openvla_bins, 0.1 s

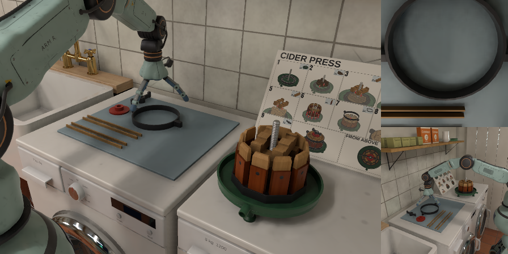R -124 -89 1128, -1 89 46, 45 42 -79, 142, tips 0 -109 127, 94 54 130, -96 55 129. Base. Camera 523, 1 -89 -46

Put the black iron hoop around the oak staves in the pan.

128 136 132 128 128 128 255 128 128 128 128 128 128 128 128 128 128 128 128
